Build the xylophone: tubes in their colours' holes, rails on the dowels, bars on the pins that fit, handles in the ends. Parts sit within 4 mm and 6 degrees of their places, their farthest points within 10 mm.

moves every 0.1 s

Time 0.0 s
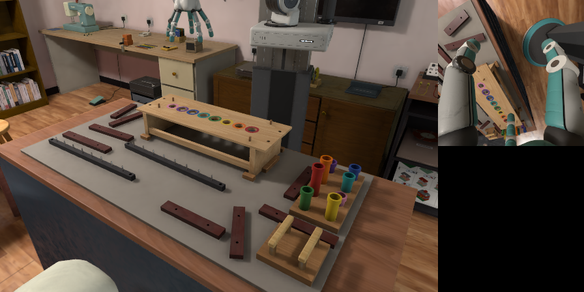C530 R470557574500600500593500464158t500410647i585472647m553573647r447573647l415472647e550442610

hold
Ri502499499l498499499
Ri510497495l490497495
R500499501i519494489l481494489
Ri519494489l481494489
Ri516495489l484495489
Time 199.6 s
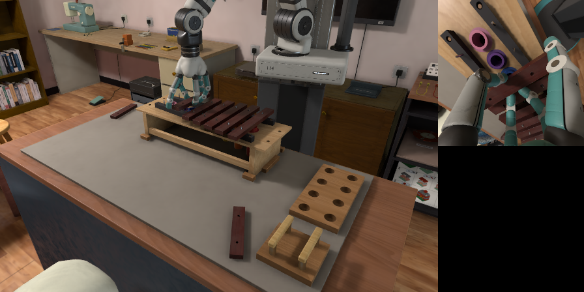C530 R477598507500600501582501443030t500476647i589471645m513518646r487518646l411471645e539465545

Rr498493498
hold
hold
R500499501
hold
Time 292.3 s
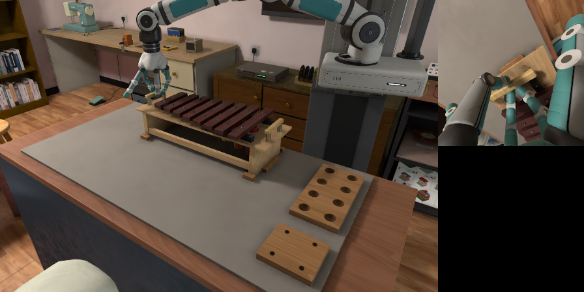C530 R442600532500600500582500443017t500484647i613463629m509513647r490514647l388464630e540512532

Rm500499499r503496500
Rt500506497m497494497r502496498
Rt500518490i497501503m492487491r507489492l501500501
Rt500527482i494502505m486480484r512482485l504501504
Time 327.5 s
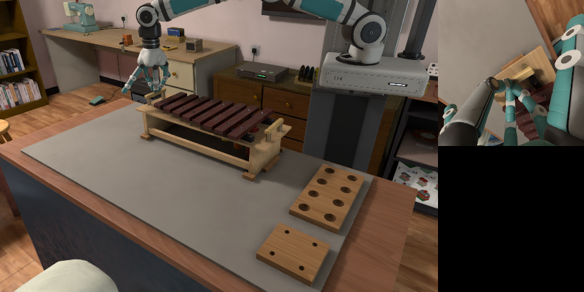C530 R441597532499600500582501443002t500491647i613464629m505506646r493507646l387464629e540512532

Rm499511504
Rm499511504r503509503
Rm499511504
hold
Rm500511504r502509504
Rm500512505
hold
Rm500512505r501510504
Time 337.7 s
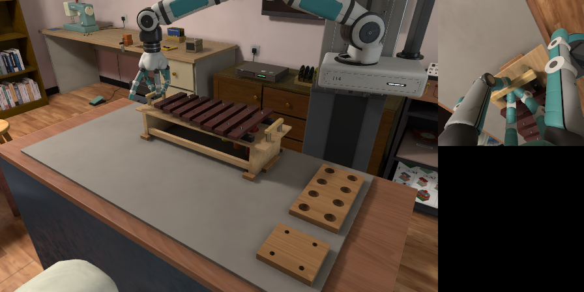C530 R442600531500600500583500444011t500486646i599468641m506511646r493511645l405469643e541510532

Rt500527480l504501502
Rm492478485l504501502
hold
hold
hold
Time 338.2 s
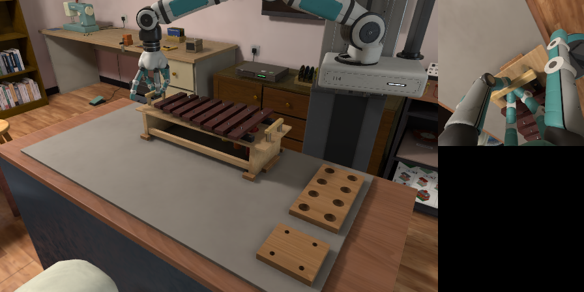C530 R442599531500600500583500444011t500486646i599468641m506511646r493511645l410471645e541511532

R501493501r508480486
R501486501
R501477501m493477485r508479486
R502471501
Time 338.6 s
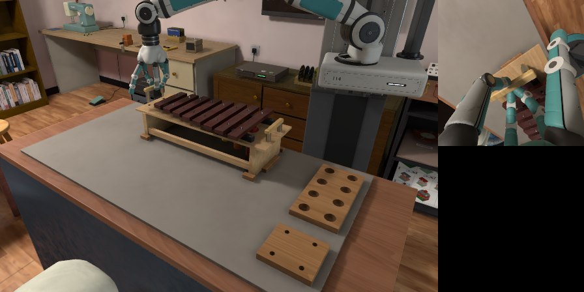C530 R442592531500600500583501444010t500486646i599468641m506511645r493511645l411471645e542509532

R502473501
R501480500
R501490500m494477485r507479486
R501496500
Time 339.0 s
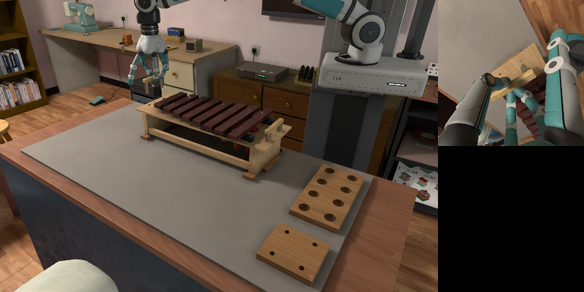C530 R442586531500600500583500443010t500486646i599468641m506511645r493511645l411471645e543507532

hold
hold
R502504500499500499500t500527479m495477486r506479487
R502510501
R501517501499500498500
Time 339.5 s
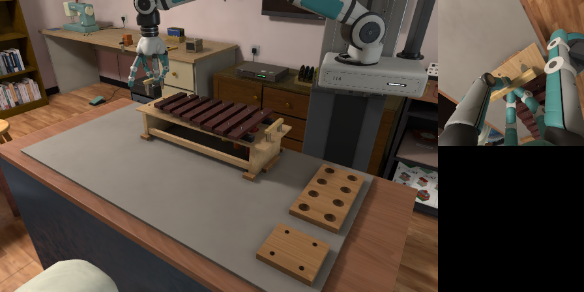C530 R442588531501600500582499443010t500486646i599468641m506510645r493510645l411471645e542508533

R501521501499500498500
R501518501499500498500
R501510501t500528479m495478486r505480487
R501503500
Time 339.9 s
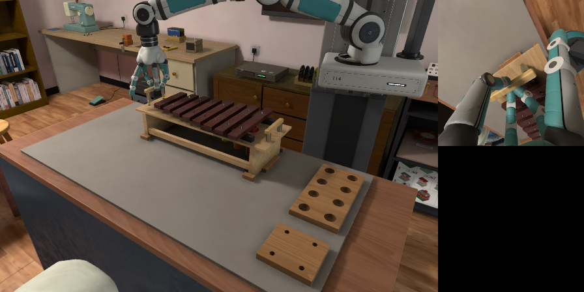C530 R442596532504600498582496443010t500485646i599468641m507510645r493510645l411471645e540514533

hold
hold
Rm496478487r504480488
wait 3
R502500500
R502502500t500528478m497478487r503480488
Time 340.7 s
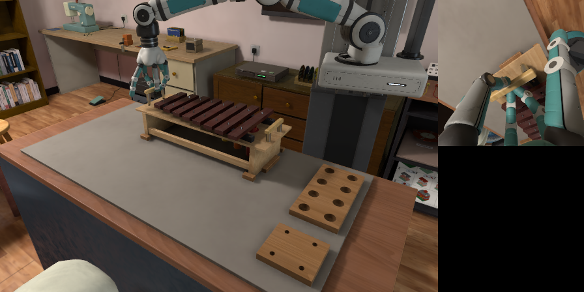C530 R442596531504600498582496443010t500485646i599468641m507510645r493510645l411471645e540514533

R501503500
R501503501
R501502501
R502503501
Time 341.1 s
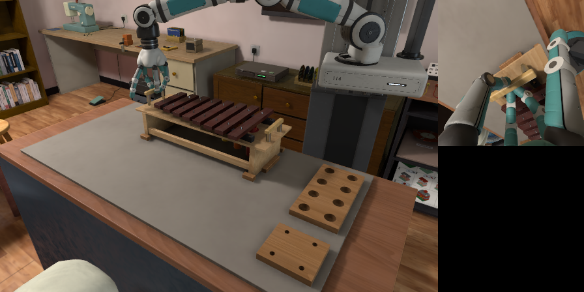C530 R441597531503600498582496444010t500486645i599468641m506510645r493510645l411471645e539514533

Rm498477487r502480488
R502503501500500499500
hold
Rm499478488
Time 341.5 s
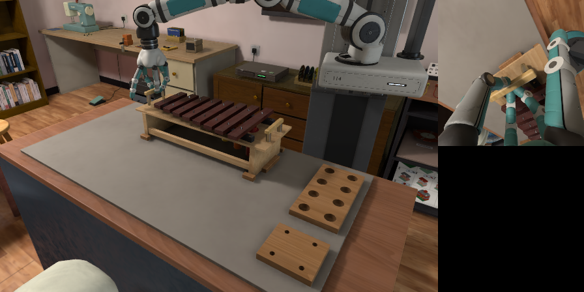C530 R442597531504600498582496444010t500485645i599468641m507510645r492510645l411471645e539515533

R502502500
hold
Rt500529478r501480489
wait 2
R502504501
R502505501m500478488
R502506501
R502507500
hold
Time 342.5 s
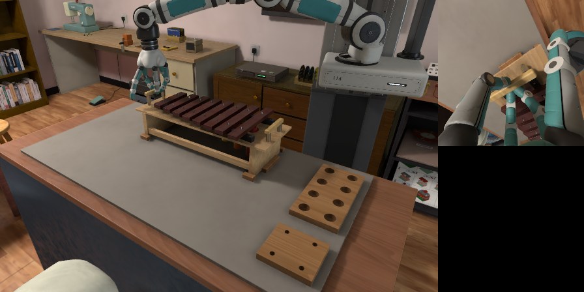C530 R442598531504600498582496444010t500486645i599468641m507510645r492510645l411471645e539516533

Rm501478489r500480490
hold
hold
hold
R502505500
R502507500
R502508500
R502509500
Rm502477489r499480490
R502509500
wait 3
R502506500t500516490i501500500m499488494r502491495
R502502500t500499500m500499500r500499500
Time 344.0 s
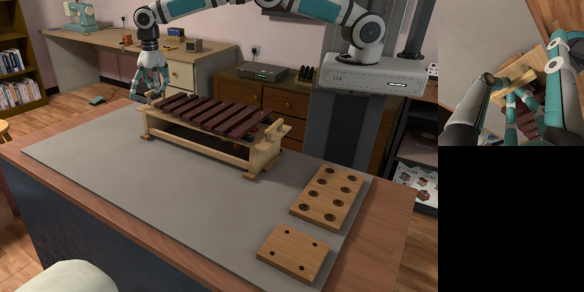C530 R441599532504600498582496443011t500486645i599468641m507511646r492511645l411471645e539516533

R502501500m501500500r499500500
R501500500m501500500r499500500
Rt500500499i499500501m501500499
Rt500500499m501500499r499500499
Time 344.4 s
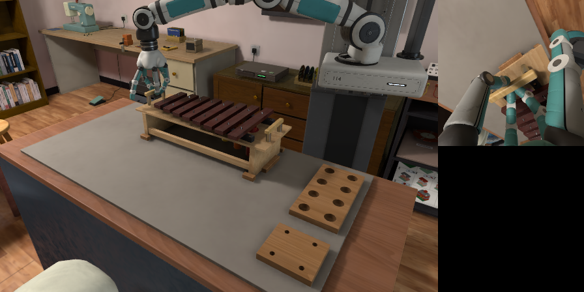C530 R441599531504600498582495444015t500484646i599468640m508513647r492513646l411471645e539516533

Rt500497499i499500501m502502499r497502499
Rt500497500m503502500
Rr497502500
Rt500500501i503499498r499501501l496499498
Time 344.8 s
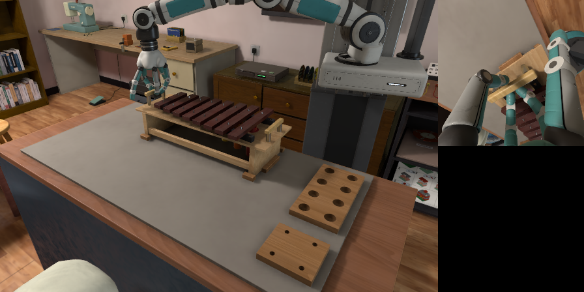C530 R441599531504600498582495444021t500481645i598468641m510514646r489514645l411471645e539516533

R502498501t500500501i506498495m502502500r499502501l487496492
R502493501500500501500t500499501i511496491r499502501l485495491
R501488500501500503500m501502501r499502501l485495490
R501486500501500503500l487496491
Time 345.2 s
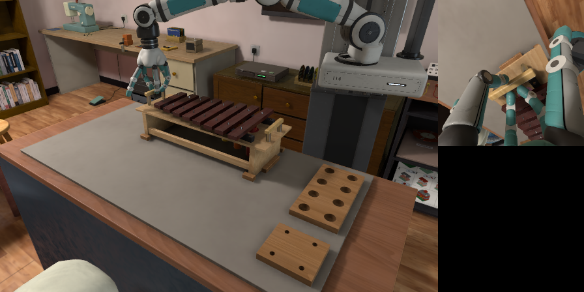C530 R441596532502600499582497443024t500480646i604466637m512516646r488516646l397467637e540513533

R501487500501500503500i505499496l491497493
R501492500i504499497l494498495
Ri504499497
Rt500499500i504499497
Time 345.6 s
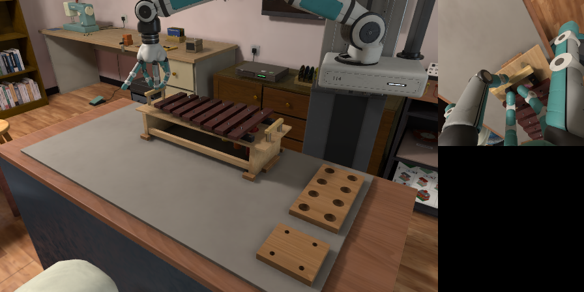C530 R441593532500600500582500443025t500480646i608465634m512517647r488517646l388464630e541510532

Ri504499496
Rt500501500i504499496m499498499r501500500
R501500501t500504500m497495499r503497500
hold
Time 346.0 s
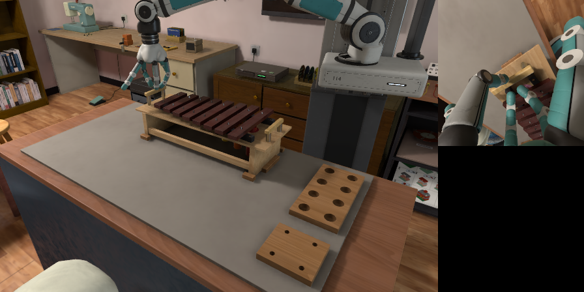C530 R441593532500600500582500443024t500480646i612464630m511515646r488516646l387463630e541510533

R501500500t500504500m497496500r502496500
R501500500t500504500m497497500r502496500
Rt500504500m497497500r502496500
Rt500504500m497496500r503496500
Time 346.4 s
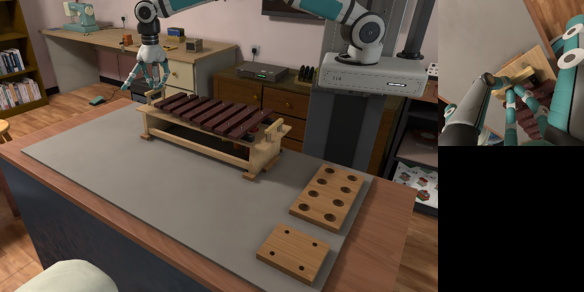C530 R441594532500600500582500443013t500485646i613464629m508511647r491512647l387463629e541510533

Rt500504500r503496500
R502499500t500502499m499498499r502498499
Rt500511494i497501503m494491494r507492494l502501502
Rt500502501i501500500m499499500r502499500l500500499
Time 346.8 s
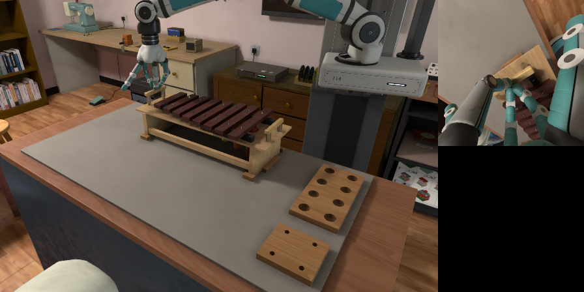C530 R441594532500600500582500443004t500490645i612464629m507507646r493508646l388464630e541510533

Rt500506497i498500502m495495497r505495497l501500501
R501502500t500506497i494502505m494495496r506494496l505501504
R501505500t500499501i500500499m498501500r501500500l499499499
R502507500t500497502i503499497m499502501r501502501
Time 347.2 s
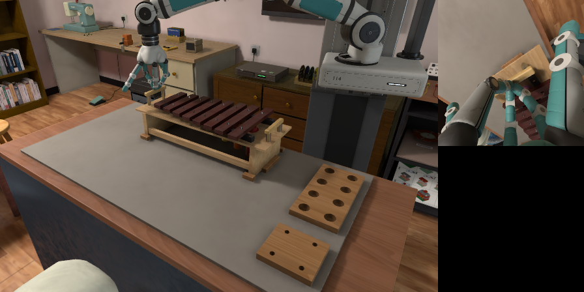C530 R441594531500600500582500443000t500494644i606465635m506505645r494506645l391464632e541511532

R502509500t500497502i508497493m499503501
R502512500t500497502m499504502l498500498
R502515500i504499496
Rt500496502i501500499m499505502r500503502
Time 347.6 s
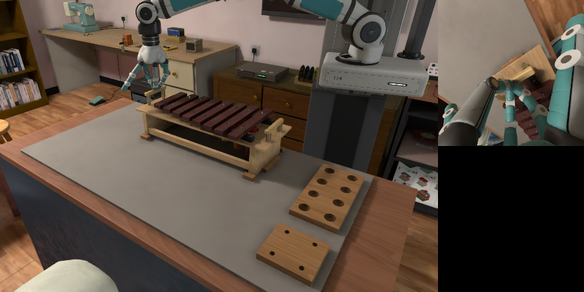C530 R441594531499600500582501443000t500493645i613463629m506505645r494506645l388463630e541511532

Rt500495503
R501512501t500498501r500504502
Rm499506503
Rt500498501m499507503r501505503
hold
Rm499508503r501506503
Rt500498501m498508503
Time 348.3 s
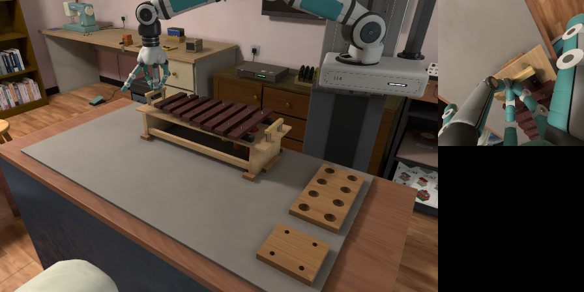C530 R441595531499600499583500443003t500490647i613463629m507506645r494506646l387464629e541511533

Rm498509504r501506503
R502515501t500501500r501506503
R501517501r501507504
R501519501m498509503
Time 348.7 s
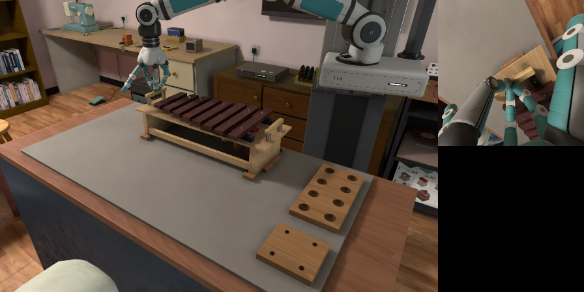C530 R441596531499600499582500443003t500490647i613463629m506507646r494507647l387464629e541511533

R501520501m498509503
R502518501m498509504
Rr500507503
hold
Rm497511504
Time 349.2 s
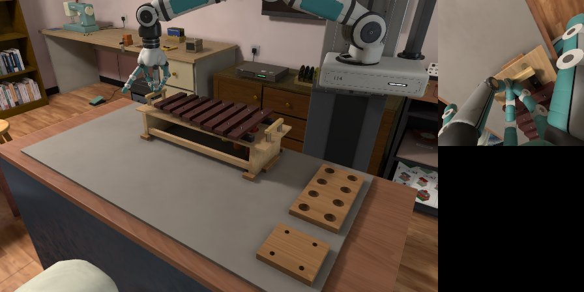C530 R441597532499600499582501443003t500490647i613463629m506506646r493507647l387464629e540512533

Rr501508503
hold
Rm498512504r501508503
hold
Rr501509503
R502514500
R502510500m499513504
R502506500m499513503
R502502499r502508502
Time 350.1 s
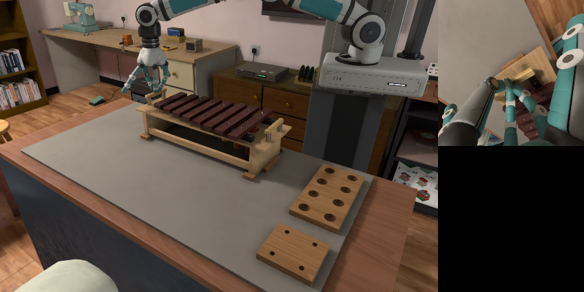C530 R441596532499600500582500443005t500490647i613463629m505509647r493509647l387464629e541512533

R502499499
R502496499m499507502
Rm500499500r501499500
R502497500m500493498r499494498
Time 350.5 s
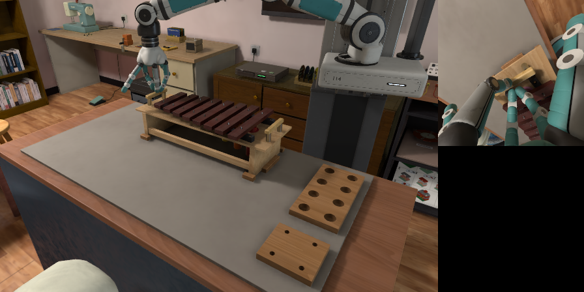C530 R441595531500600500582500443015t500490647i613463629m507518650r493515649l387464629e541511532

Rm500491497r499493498
Rm501492498r500495498
Rm500495498
hold
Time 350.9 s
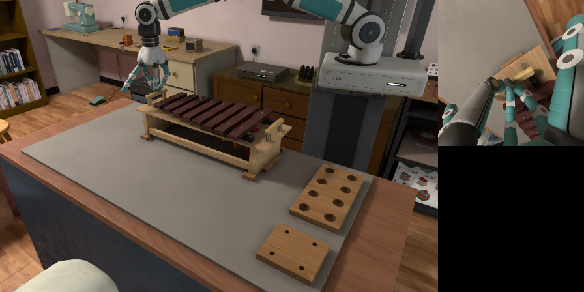C530 R441595531500600500582500443006t500490647i613463629m508509647r492509647l387464629e541511532

Rr501499499
hold
Rt500498500m500501500r500501500
R502499500t500495500m502504500r498504500
Rt500491500m503507500r497507500
R503499499m504507500r497507500
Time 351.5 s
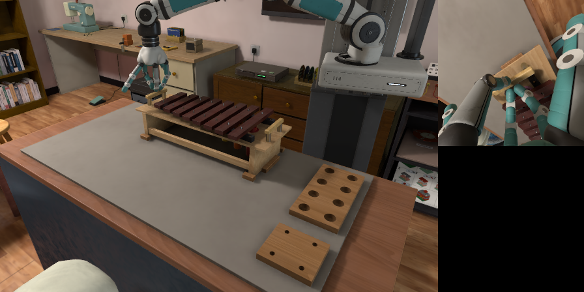C530 R441595531500600500582500443014t500484647i613463629m509512646r491512646l387464629e541510532

R504500498m503505500
hold
R503499499r499501500
hold
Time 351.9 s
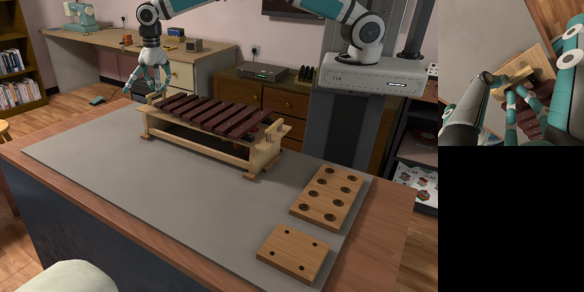C530 R442596531500600500582500443022t500481647i613463629m511515646r489516647l387464629e542509532

hold
hold
R501502501
R501504501
R501505500
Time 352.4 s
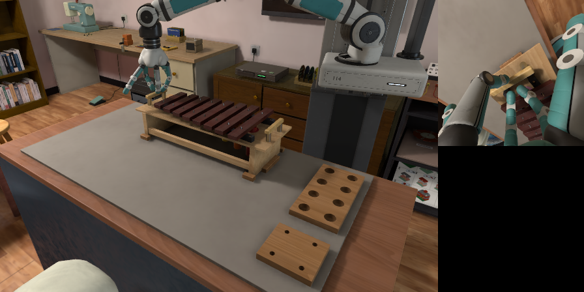C530 R442597531500600500582500443022t500481647i613463629m511515646r489516647l387464629e541510532

R501505500
R500504501
R499502503
R499501502
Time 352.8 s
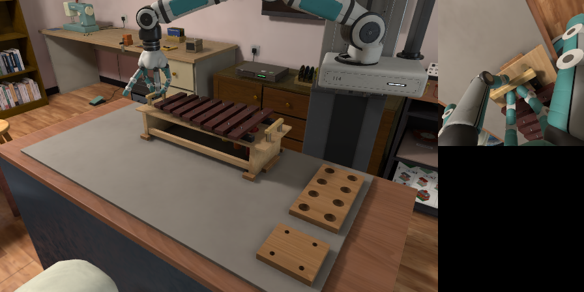C530 R442599531500600500582500443023t500481647i613463629m511516647r489516647l387464629e541511532

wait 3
Rm500498500r500498500
hold
hold
R502500500502500503500
R503500499504500505500m499497499r500497499
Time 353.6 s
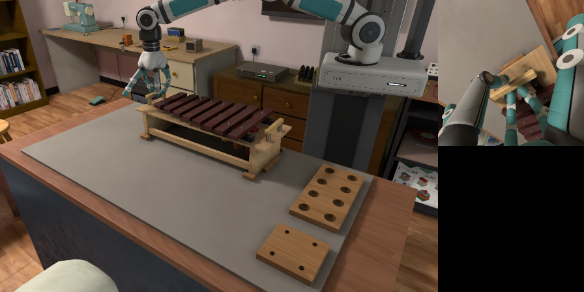C530 R441599531498600501582502443023t500481647i613463629m512517647r489516647l387464629e541510532

R504500498505500506500
R504501499505500506500r500499499
R504500499503500504500m500500499
Rm500501500r500501500
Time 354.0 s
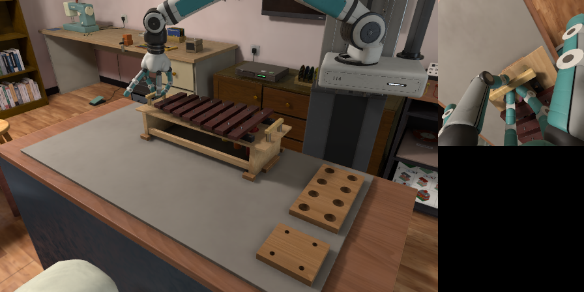C530 R442600531491599507582512444021t500481647i613463629m511514646r489514646l387464629e544504530

hold
hold
Rt500504499m499498500r502498500
Rt500506499m497496500r503496500
Rt500505500
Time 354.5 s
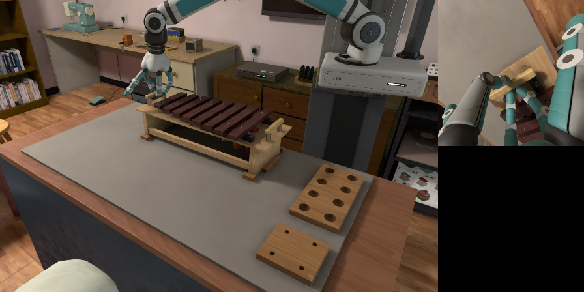C530 R442600531491599507582512444018t500483647i613463629m510514647r490514647l387464629e545503530

Rt500499500m497496500r503496500
Rt500502499m500499500r501499500
Rt500513492i497501503m495492494r506492494l502501502
Rt500524485i494502505m490485488r510485488l505501504
Rt500530479i494502505m486480483r514480483l506502505
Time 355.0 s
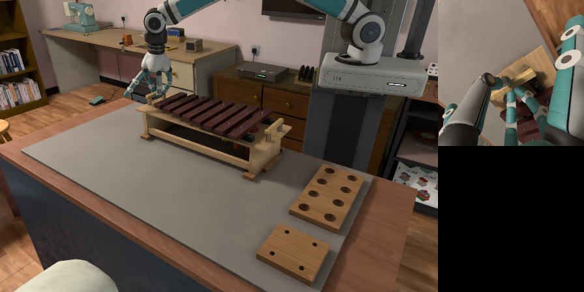C530 R442600531491599507582512444012t500485646i611464631m507511646r493511646l389464630e545503530

Ri494502505r512480484l506502505
Rt500527480i494502505m488480484l506502505
Ri494502505r511479484l506502505
Ri494502504m489479484l506502504
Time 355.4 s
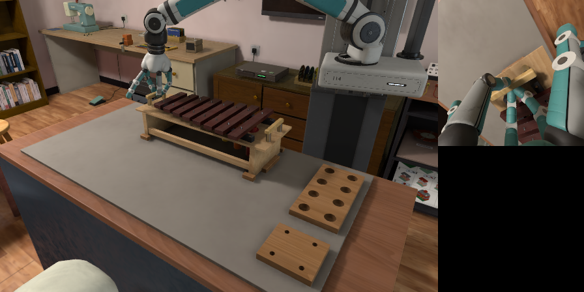C530 R442600531491599507582512444011t500486646i604466637m506511645r494511645l396466636e545503530

Ri494502504l506502504
Ri494502504r510479484l506502504
Ri493502504l507502504
Rm490479484l507502504
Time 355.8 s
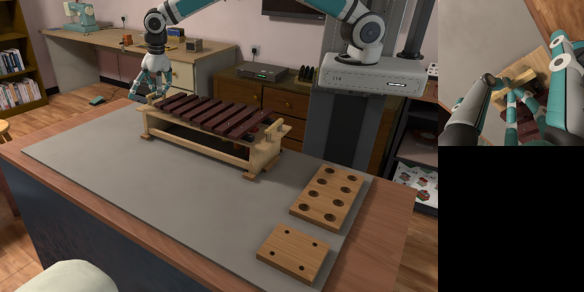C530 R442600531491599507582512444010t500486646i597468641m506511645r494511645l403468641e545503530

Rl507502504
Ri496501502l506502503
hold
R501497500i496501502r509478484
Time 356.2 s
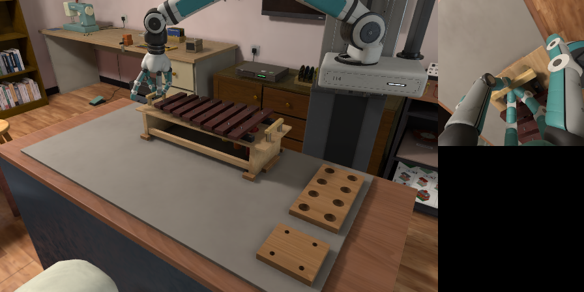C530 R442600531491599507582512444010t500486646i592470644m506511645r494511645l410471645e545503530

R501496500
Ri498501501m491479485
hold
hold
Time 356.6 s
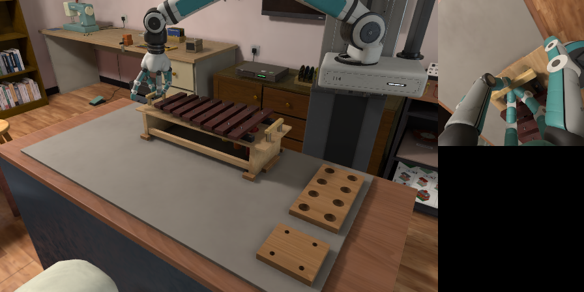C530 R442600531491599507582512444010t500486646i589471645m506511645r494511645l411471645e545503530

R501497501499500499500
R501496501498500497500
R500495502497500496500m492478485r508478484
R499494502496500495500
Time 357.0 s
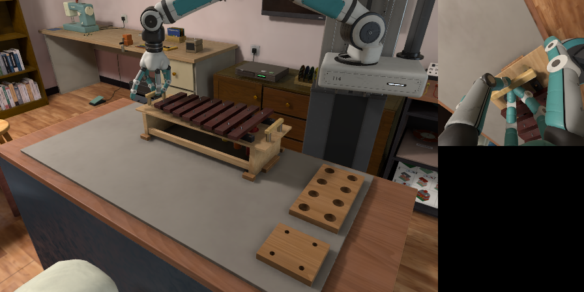C530 R442599531495600504582506444010t500486646i589471645m507511645r493511645l411471645e543506531

R499495502496500495500
R500495502497500497500
R501495501498500498500
hold
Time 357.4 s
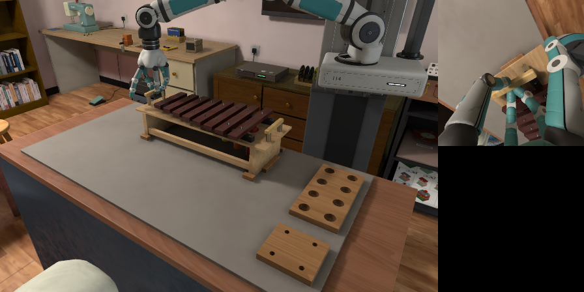C530 R441598531500600500583500444010t500486646i589471645m506511645r493511645l411471645e541511532

hold
R502493501m493478485r507477484
R502486501
R502476501
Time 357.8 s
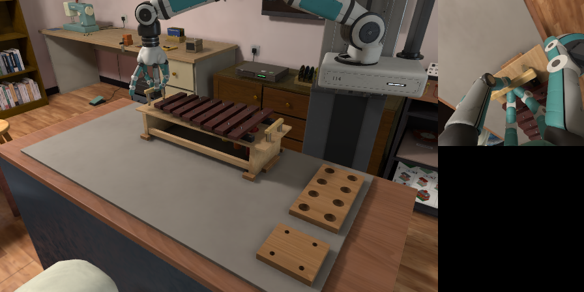C530 R441594531500600500583500444010t500486646i589471645m506511645r493510645l411471645e541510532

R502470500
R501475500
R501484500
R501492500m494478486r507478485
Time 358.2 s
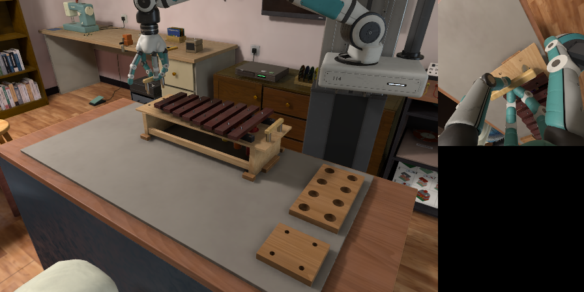C530 R441585531500600500583500444010t500486646i589471645m506511645r493510645l411471645e542507532

R501496500
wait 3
Rm495478486r506477485
R501500501
hold
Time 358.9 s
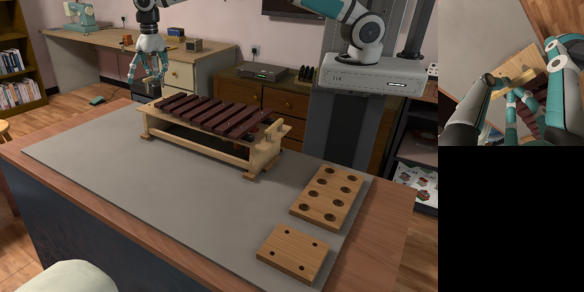C530 R441585531500600500583500444010t500486646i589471645m507511645r493510645l411471645e542508532

hold
hold
R502503500
R502510500m496478486r505477485
R501517500500500501500
